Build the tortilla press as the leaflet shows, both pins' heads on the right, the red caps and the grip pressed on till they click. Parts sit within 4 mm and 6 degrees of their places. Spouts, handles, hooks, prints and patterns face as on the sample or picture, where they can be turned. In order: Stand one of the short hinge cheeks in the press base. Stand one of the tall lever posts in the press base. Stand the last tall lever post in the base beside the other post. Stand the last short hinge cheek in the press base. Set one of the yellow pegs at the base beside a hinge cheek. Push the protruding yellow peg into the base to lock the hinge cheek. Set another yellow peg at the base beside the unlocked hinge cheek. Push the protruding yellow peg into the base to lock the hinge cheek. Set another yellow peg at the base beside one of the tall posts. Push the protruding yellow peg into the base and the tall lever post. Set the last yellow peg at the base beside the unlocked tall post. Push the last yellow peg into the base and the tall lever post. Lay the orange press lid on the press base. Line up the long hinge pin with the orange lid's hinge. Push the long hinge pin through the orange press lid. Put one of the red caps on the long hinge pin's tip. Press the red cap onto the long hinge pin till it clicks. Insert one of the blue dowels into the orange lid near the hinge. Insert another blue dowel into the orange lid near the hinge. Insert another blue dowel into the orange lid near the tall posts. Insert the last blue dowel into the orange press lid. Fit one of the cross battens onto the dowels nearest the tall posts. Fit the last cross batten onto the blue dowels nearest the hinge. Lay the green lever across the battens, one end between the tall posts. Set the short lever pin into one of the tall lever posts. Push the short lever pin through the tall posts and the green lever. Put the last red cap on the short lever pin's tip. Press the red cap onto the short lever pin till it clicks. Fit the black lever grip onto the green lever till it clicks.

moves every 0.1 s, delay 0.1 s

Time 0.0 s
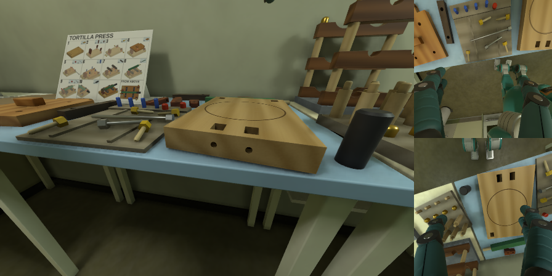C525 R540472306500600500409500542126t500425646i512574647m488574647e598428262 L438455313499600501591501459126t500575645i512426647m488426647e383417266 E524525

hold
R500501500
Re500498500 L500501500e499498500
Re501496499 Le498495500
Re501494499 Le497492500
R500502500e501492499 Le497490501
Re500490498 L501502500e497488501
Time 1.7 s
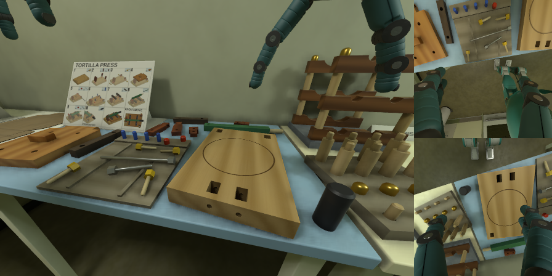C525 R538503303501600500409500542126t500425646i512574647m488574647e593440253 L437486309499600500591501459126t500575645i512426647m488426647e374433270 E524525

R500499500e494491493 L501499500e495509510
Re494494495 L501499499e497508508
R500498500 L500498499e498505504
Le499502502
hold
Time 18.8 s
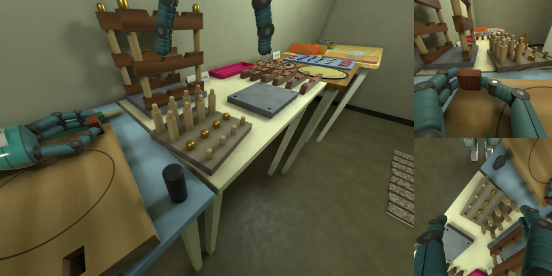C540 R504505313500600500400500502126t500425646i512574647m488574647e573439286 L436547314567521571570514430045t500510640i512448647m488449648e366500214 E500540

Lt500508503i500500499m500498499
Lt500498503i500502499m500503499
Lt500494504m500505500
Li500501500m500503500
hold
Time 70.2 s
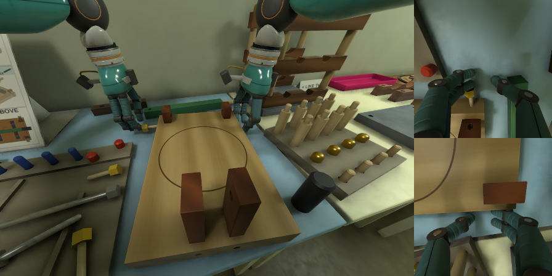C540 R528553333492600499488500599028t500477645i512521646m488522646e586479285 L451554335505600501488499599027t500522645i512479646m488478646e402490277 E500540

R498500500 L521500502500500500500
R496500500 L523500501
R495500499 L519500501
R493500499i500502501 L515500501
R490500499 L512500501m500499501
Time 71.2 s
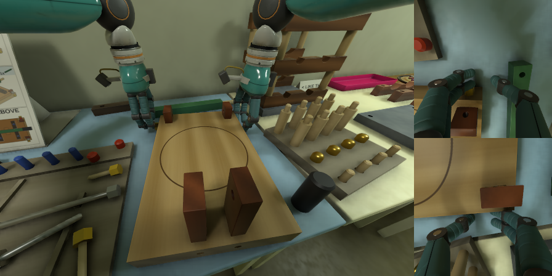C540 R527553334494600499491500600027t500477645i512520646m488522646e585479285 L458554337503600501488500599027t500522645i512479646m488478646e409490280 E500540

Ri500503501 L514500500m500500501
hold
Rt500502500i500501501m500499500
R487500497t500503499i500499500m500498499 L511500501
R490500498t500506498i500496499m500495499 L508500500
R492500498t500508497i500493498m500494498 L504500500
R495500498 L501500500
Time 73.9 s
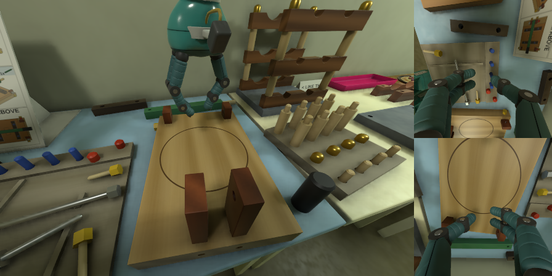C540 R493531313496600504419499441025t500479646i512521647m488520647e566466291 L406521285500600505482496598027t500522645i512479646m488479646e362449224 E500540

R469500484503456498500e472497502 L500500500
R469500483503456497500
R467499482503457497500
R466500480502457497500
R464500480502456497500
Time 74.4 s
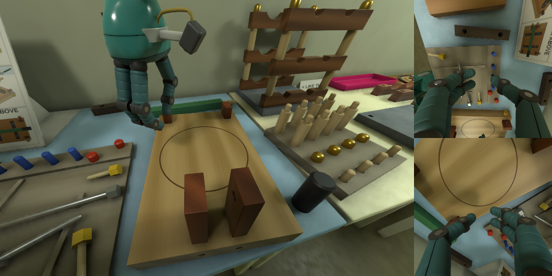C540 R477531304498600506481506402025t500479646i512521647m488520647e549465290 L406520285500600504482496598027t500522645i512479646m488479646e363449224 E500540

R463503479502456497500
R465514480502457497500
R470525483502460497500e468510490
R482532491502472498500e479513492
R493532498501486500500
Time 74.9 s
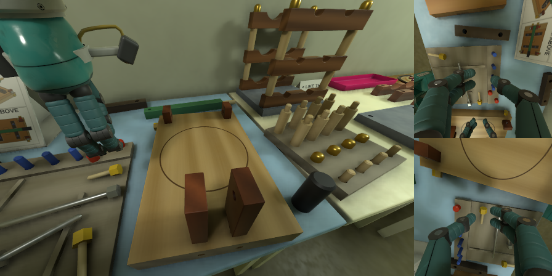C540 R459538295500600508555507417025t500479646i512521647m488520647e532469286 L406520285500600504482496598027t500522645i512479646m488479646e363449224 E500540

R499522501500495500500
hold
R500500500
hold
R500501500500500501500
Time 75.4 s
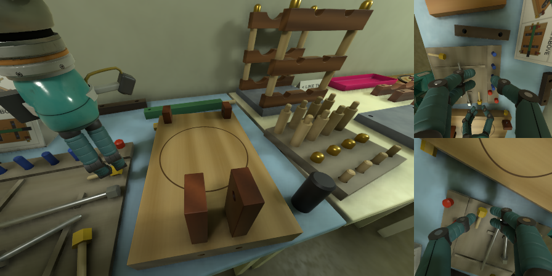C540 R458546295500600508562507422025t500479646i512521647m488520647e531472285 L406520285500600504482496598027t500522645i512479646m488479646e363449224 E500540

R500506501
R500512502
R500514502500501501500
R500514501
R500513501
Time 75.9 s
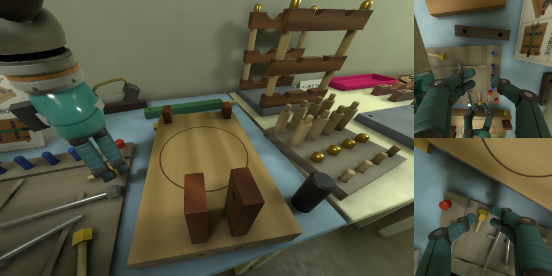C540 R458551295498600508561508421025t500479646i512521647m488520647e531476285 L406520285500600504482496598027t500522645i512479646m488479646e363449224 E500540

R500511501
R500507500
R500504499
hold
Rm500502501
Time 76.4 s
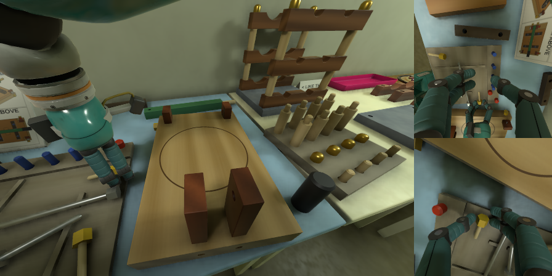C540 R458554296498600508561508421024t500479646i512521647m488519646e531478284 L406520285500600504482496598027t500522645i512479646m488479646e362449224 E500540

Rt500504500i500496500m500499501
Rt500505500i500494500m500497501
Rt500505500i500494500
Rt500505500i500494500m500497501
Rt500500499i500493499m500502501
Rt500499500i500492499
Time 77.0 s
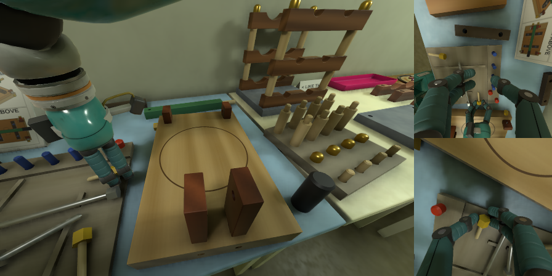C540 R458554296498600508561507421015t500484646i512516648m488517646e531478285 L406520285500600504482496598027t500522645i512479646m488479646e362449224 E500540

Ri500492499
Ri500491499
Ri500491498
Rt500501500i500492498m500502501
Rt500509497i500489495m500496499
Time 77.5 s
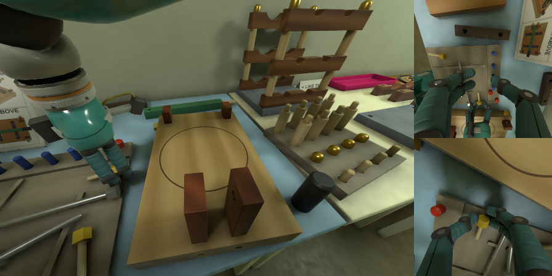C540 R458554296498600508561507421015t500482646i512513649m488516645e531478284 L406520285500600504482496598027t500522645i512479646m488479646e362449224 E500540

Rt500517493i500483492m500490497
Rt500522489i500479490m500485495
Rt500520490i500483492m500485495
Rt500518491i500489494m500484494
Rt500517492i500495498m500482494
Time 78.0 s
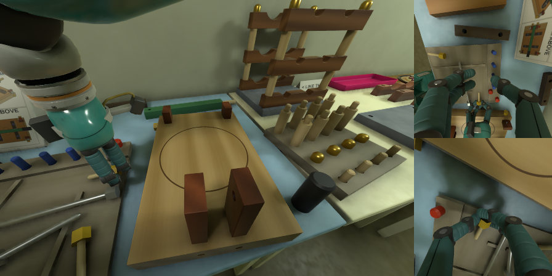C540 R458554296498600508561508421001t500488644i512496641m488516645e531478284 L406520285500600504482496598027t500522645i512479646m488479646e362449224 E500540

hold
R499501499 L500501501
R500491499 L507505509
R501478500 L516509518
R507463505t500512495i500498499m500483493 L526515528500500499500e506538539
R515452510501500500500t500510496i500499500m500484494e519469510 L533519535500501499500
R522448513501501501500i500499499m500483493e526466510 L537521539500501498500
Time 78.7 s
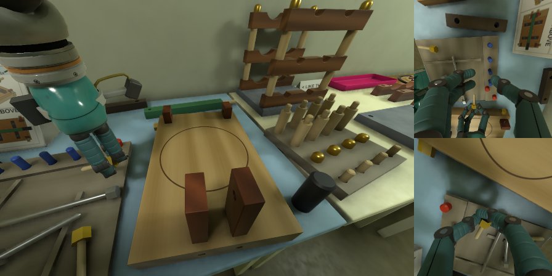C540 R460542297498600508561508421001t500489644i512496642m488517646e536469288 L414525294501600504482496598027t500522645i512479646m488479646e365464240 E500540

R526447516m500484494 L538521540500501498500
R529450517500501501500t500513494i500497498m500483493 L538523540500501498500
R531453519500501502500t500515493i500496498m500481492 L538523540500501498500
R537460522500501502500t500514493 L538522539500501498500
R544469525501501502500t500512495i500498499m500483493 L538522539500501498500
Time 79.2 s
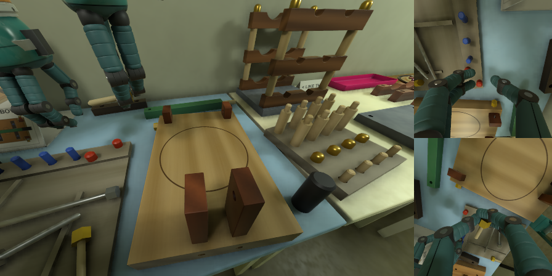C540 R476515306494599510559511420001t500488644i512496642m488517646e555455291 L435538316505600502483499599027t500522645i512479646m488479646e383482264 E500540

R548481528501501502500t500510496i500499500m500484494e546490498 L537524538500501498500
R551491530500502502500e546495496 L536526535501501498500
R552498531500502502500m500483494 L529526525
R552504531501501502500 L521524514
R550512530501501501500 L511514506501500499500
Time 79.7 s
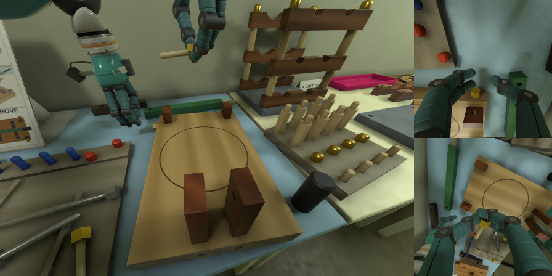C540 R503508321490599511557515419002t500488645i512497642m488516646e580453288 L453551333508600501485500599027t500522645i512479646m488479646e402491276 E500540

R548521528501502501500
R543532525501502502500
R538540522501501502500e524520491
R533547519501501502500e517522492
R530549518e513524493
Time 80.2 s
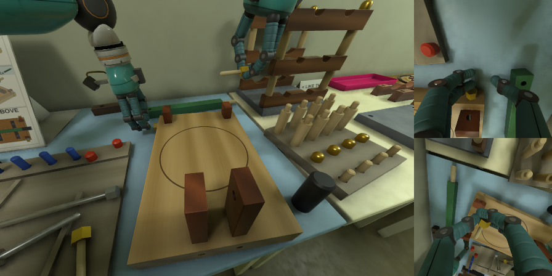C540 R527523335487598513554518418002t500488645i512496642m488516646e595464283 L455554334509600502485499599027t500522645i512479646m488479646e402491276 E500540

R525552514500501501500t500513495i500497499m500482493e508527495
R521554511500501501500t500511496i500498499m500483493e504528496
R514546507t500512495i500497499m500482493
R508535504
R503520501i500498499m500483493
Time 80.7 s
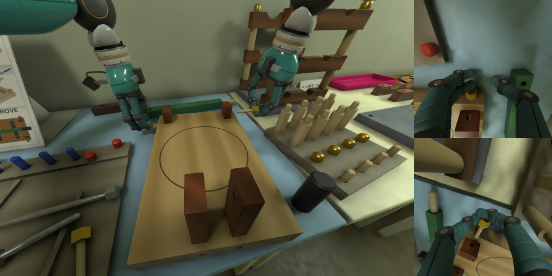C540 R538550341486598513553519417002t500488645i512496642m488516646e596477281 L455554334509600502485499599027t500522645i512479646m488479646e402491276 E500540

R501507500
hold
R500500500
hold
R496500499500500502500 L504501501
R491500499500499503500 L508501501499500501500
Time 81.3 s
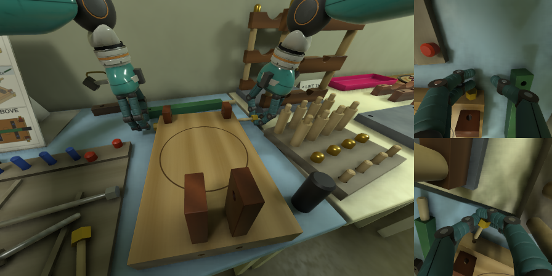C540 R538553341485598514553520417002t500488645i512496643m488516646e596478281 L456554334509600502485499599027t500522645i512479646m488479646e403492276 E500540

R489501499 L507500501
R488501498 L503500501500500500500
R487500498
R484499497t500513495i500497498m500481492
R487499498500500501500t500515493i500495497m500479490 Lm500499500
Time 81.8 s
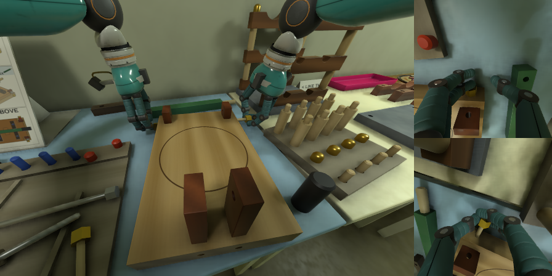C540 R533554341484598514553520418001t500488645i512496642m488516646e593479282 L457554334508600501485500599027t500522645i512479646m488479646e404492277 E500540

R492499498t500517492i500494496m500477489
hold
Rt500517492i500494497m500476489
Rt500514494i500495498m500481492
R497499499t500505498i500498499m500492497
R499499500t500499500i500501500m500501500
Rt500498500i500502500m500502500
R499500499t500497500i500504500m500503500
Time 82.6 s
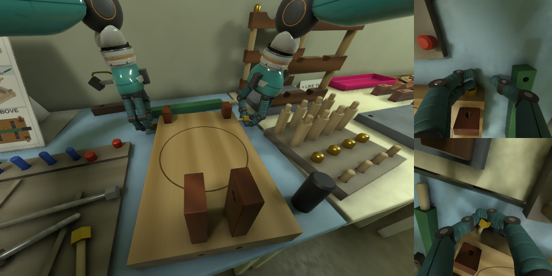C540 R532554341483598514553521418005t500486645i512496642m488519647e593479282 L457554334509600501485500599027t500522645i512479646m488478646e405492277 E500540

Rt500496500i500505500m500503500
Rt500492500i500522503m500508500
Ri500528504m500509500
R500500500t500495500i500530504
Ri500515502m500501500
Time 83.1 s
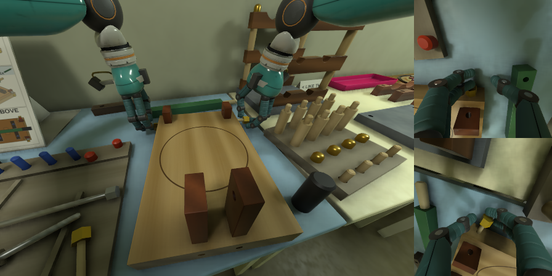C540 R531554341483598513553521418031t500478645i512524646m488528647e593480282 L457554334509600501485500599027t500522645i512479646m488478646e405492277 E500540

R502500501i500502501m500496500
R510500502i500496501m500493500
R518500503500502500500i500495501
R517498505501512499500
R510497507502523499500
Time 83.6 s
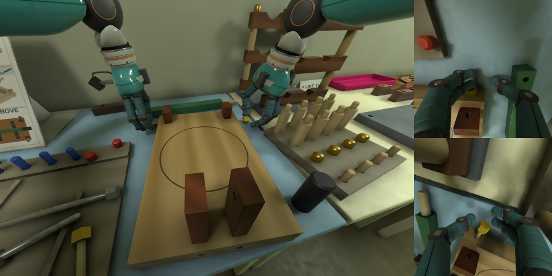C540 R537553342484598515547521414027t500478645i512522647m488522647e596479281 L457554334509600501485500599027t500522645i512479646m488478646e404492277 E500540

R504496509502527499500e497494503
R500497508501526499500
R496497504501517499500
R492499500500507499500
R491500499
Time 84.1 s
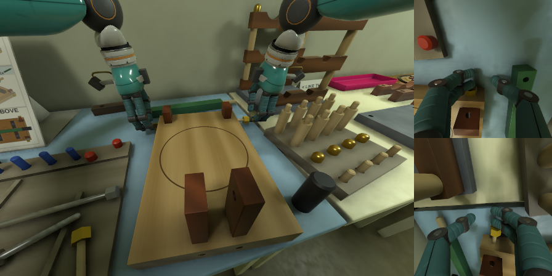C540 R537552345493597522513523404027t500478645i512521647m488521647e593477282 L457554334509600501485500599027t500522645i512479646m488478646e405492277 E500540

R491500499500500500500
R489500498
R486499498 L500500500
R485499497 L501500500
R486499497 L502500500
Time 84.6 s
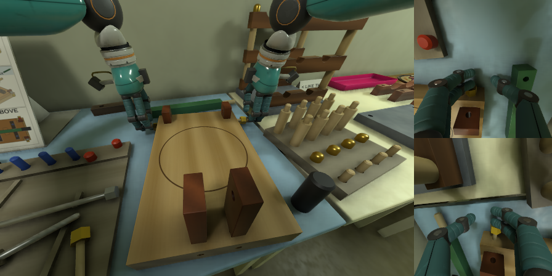C540 R533552344494597522513523404026t500478645i512521647m488520646e591478283 L457554334508600501485500599027t500522645i512479646m488478646e405492277 E500540

R486500497m500501500 L502500500
R487499498 L503500501m500501500
R487499498m500503500 L505500501
R488499497m500503501 L507500501
R487500497 L510499501
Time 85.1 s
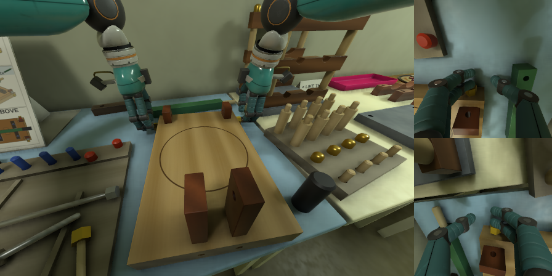C540 R530552344494597522513523404026t500478645i512521647m488519646e588478284 L458554335508600501485500599027t500522645i512479646m488478646e406492278 E500540

R488500497m500504501 L512499501
R488499497m500505501
R488499497 Lm500501501
Rm500506501 L512499501
Rm500506502
hold
R491499497m500507502 L511500501
R493500498 L509500501
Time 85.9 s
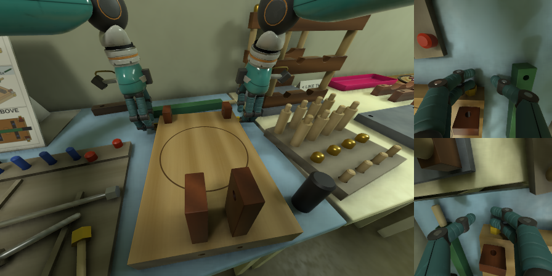C540 R529552344495597522514523404026t500478645i512521647m488520646e588478284 L458554335507600501486500599027t500522645i512479646m488478647e406492278 E500540

R497500498 L506500500
R500500498m500507501 L504500500m500502500
R503500499m500507501 L502500500
R504500500 L501500500
R502500501 L501500500
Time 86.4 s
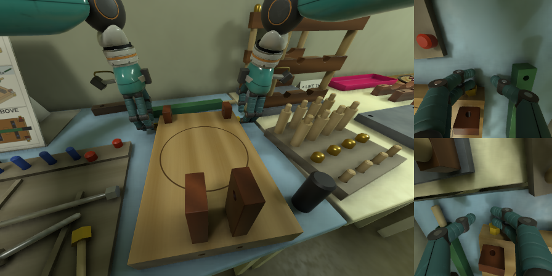C540 R531552344493597522514523404029t500478645i512521647m488526647e590478284 L458554335508600501485500599027t500522645i512479646m488479647e405492278 E500540

R500499500m500497500 L500499500
R504492500m500495499 L496496499
R510483500 L491491499
R510468493499500500500 L490479498m500500499
R505456482498501499500e515472496 L492469498
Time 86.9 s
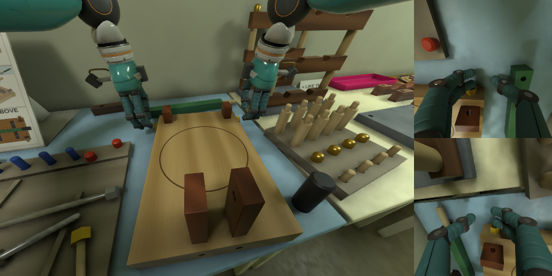C540 R533547344493597522513523404027t500478645i512521647m488523647e594474283 L455551334508600501485500599026t500522645i512479646m488480647e402490277 E500540

R502450473497501499500e515468495 L496470499m500499500
R503454466496501498500 L498478500
R512464460495501498500 L500489500
R521472456495501498500
R530484454495501498500 L500499500
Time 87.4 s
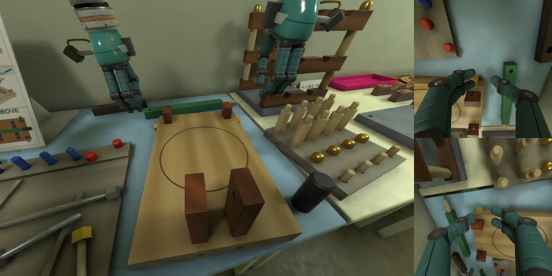C540 R538522323496599516512516402027t500478645i512521647m488522647e605460277 L454539334509600501485500599027t500522645i512479646m488479647e400485277 E500540

R537493455494502498500
R543499458494502498500 L500500500
R546501462495501499500e536488462
R548501468496501499500
R549501473496501498500
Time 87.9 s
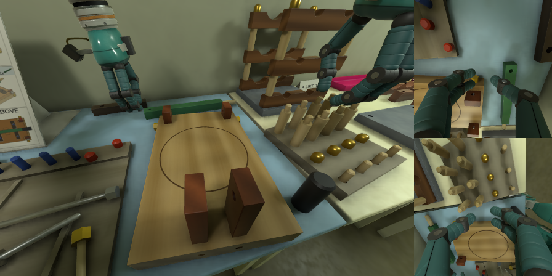C540 R561520301499600508509508401027t500478645i512521647m488522647e625453257 L454539334509600501485500599027t500522645i512479646m488479647e400485277 E500540

R543500479
R533500486498500499500
R518500493
R506500498
hold
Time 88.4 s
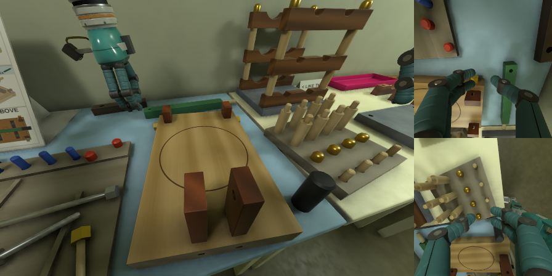C540 R576520294500600505509505401027t500478645i512521647m488522647e632450244 L454539334509600502485500599027t500522645i512479646m488479647e400485277 E500540

hold
hold
B499498505
B496493514
B494488524
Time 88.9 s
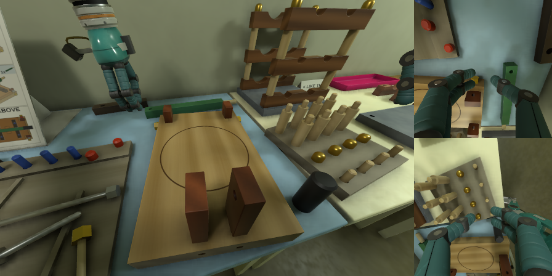C540 R576520294500600504509504400027t500478645i512521647m488522647e632450243 L454539334509600501485500599027t500522645i512479646m488479647e401485278 E500540

B491483534
B489478544
B487473553
B486470559
B485467565
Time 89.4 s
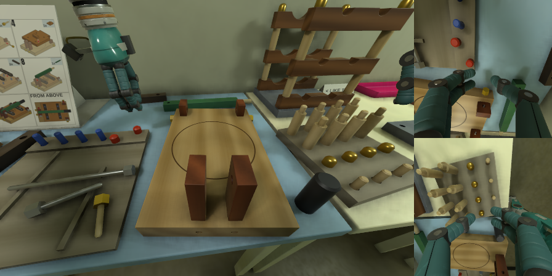C540 R576520294500600505509504400027t500478645i512521647m488522647e631450242 L454539334509600502485500599027t500522645i512479646m488479647e400485281 E500540

B484464569
B483463573
B483462574
B483462574
B484464572
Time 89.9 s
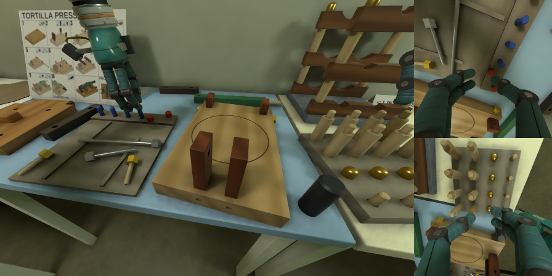C540 R576520294500600505509504400027t500478645i512521647m488522647e631450242 L454539334509600502485500599027t500522645i512479646m488479647e400485281 E500540

B484465569
B485467564
B486471558
B488475551
B490479543
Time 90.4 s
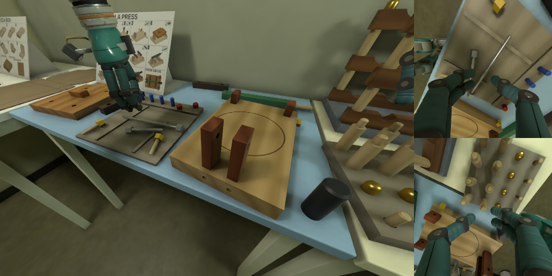C540 R576520294500600505509505400027t500478645i512521647m488522647e631450243 L454539334509600502485500599027t500522645i512479646m488479647e400485280 E500540

B492483533
B494488523
B497494513
hold
hold
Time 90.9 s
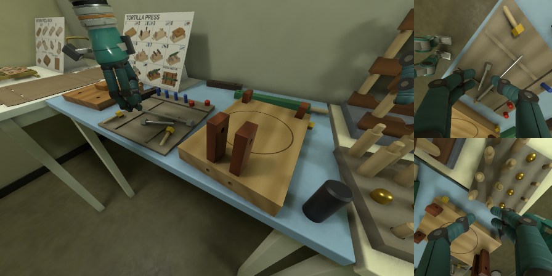C540 R576520294500600505509505400027t500478645i512521647m488522647e632450244 L454539334509600502485500599027t500522645i512479646m488479647e400485277 E500540

hold
hold
hold
hold
hold
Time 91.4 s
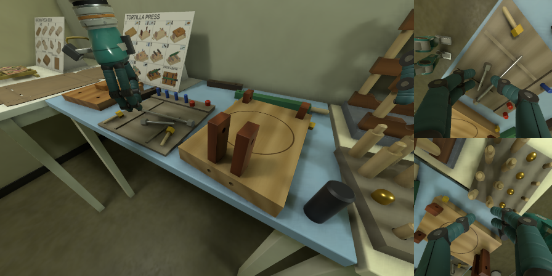C540 R576520294500600505509505400027t500478645i512521647m488522647e632450244 L454539334509600502485500599027t500522645i512479646m488479647e400485277 E500540

L492499505499494500500t500501500i500499500m500499500
L485499510499486500500
L484499511498474500500
L487500508496463500500
L490499506496458500500
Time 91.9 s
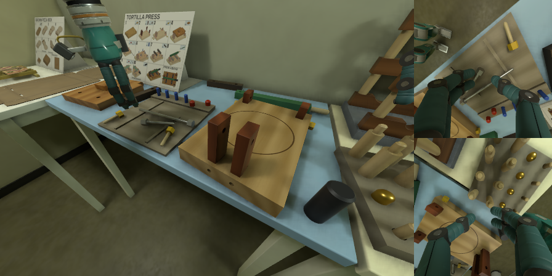C540 R576520294500600505509505400027t500478645i512521647m488522647e632450244 L448538338508600501450504586029t500523645i512478646m488478647e400485277 E500540

L492499506496457500500
L493500505496456500500
L493500505496456501500
L493500505495457501500
L493499505496457501500
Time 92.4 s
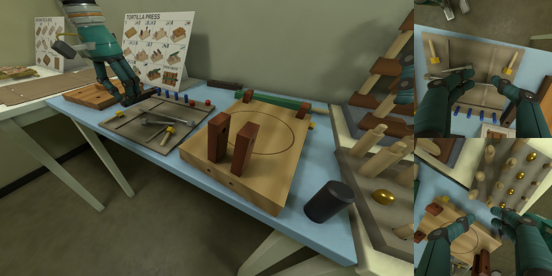C540 R576520294500600505509505400027t500478645i512521647m488522647e632450244 L443538341508600499403508522029t500523645i512478646m488478647e401486278 E500540

L493499504496457501500
L493500504496456501500
L493500505496456501500e502499501
L493500505496457501500e502499501
L494500505497457501500e502500501
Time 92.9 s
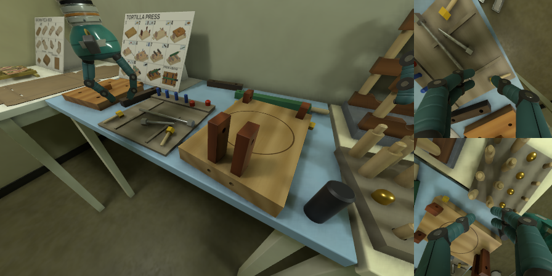C540 R576520294500600505509505400027t500478645i512521647m488522647e632450244 L439538343508600498418505443029t500523645i512478646m488478647e403486278 E500540

L494501504496457502500
L493501505496457502500
L493501505497457502500
L492502505497456502500
L492502505496456502500
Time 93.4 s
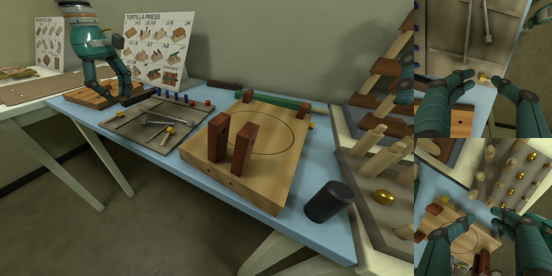C540 R576520294500600505509505400027t500478645i512521647m488522647e632450244 L435539346507600496494497400029t500523645i512478646m488478647e405488279 E500540

L491503506496457502500
L491505507497459502500
L492514505498469502500
L494521503499482501500
L497515502500492500500
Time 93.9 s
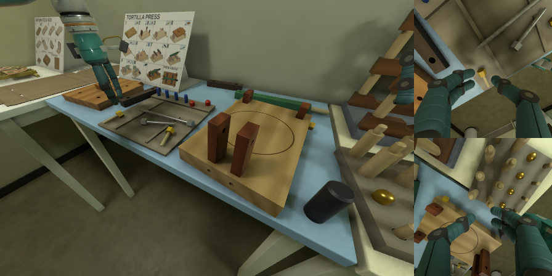C540 R576520294500600505509505400027t500478645i512521647m488522647e632450244 L431546348507600495548492413029t500523645i512478646m488478647e408490280 E500540

hold
L500500500
hold
L500502500
L500508500499500501500
L501514499
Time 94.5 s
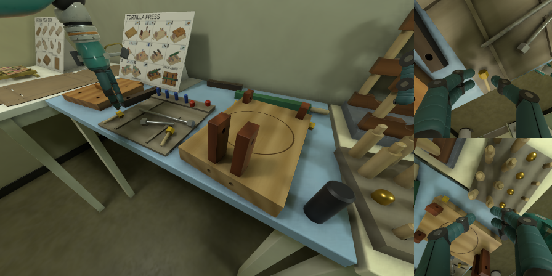C540 R576520294500600505509505400027t500478645i512521647m488522647e632450244 L431547349507600496549493413029t500523645i512478646m488478647e409491280 E500540

L501515499
L500515499
L501514499
L501512499
L501507500
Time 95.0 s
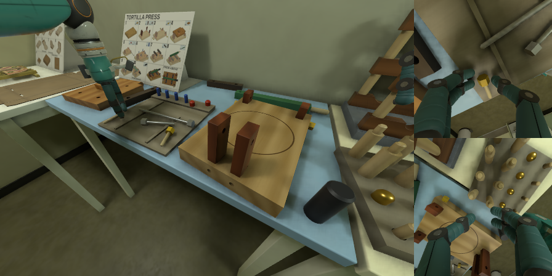C540 R576520294500600505509505400027t500478645i512521647m488522647e632450244 L431554348506600495549493413029t500523645i512478646m488478646e410494279 E500540

hold
hold
Li500500501
Lt500496500i500503501m500502501
Li500504501m500503501
Lt500496500m500503501
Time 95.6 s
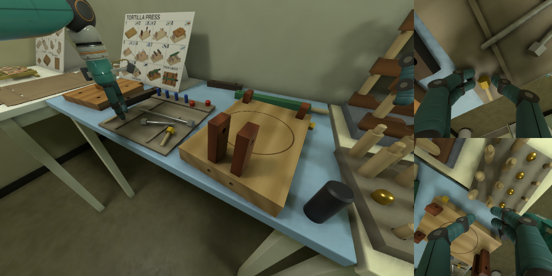C540 R576520294500600505509504400027t500478645i512521647m488522647e632450244 L431555348505600496549494413024t500521645i512479647m488480646e410494279 E500540

Lt500496500i500505500m500504500
Lt500496500i500505500m500504500
Lt500496500i500505500m500504500
Lt500501500i500505500
Li500505500m500500501
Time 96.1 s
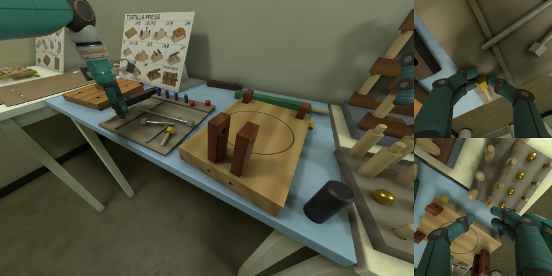C540 R576520294500600505509505400027t500478645i512521647m488522647e632450244 L431555348505600496549494413015t500517645i512485646m488483646e410494279 E500540

Li500505500m500499501
Li500505500
Li500505500
Li500505500
Li500505500
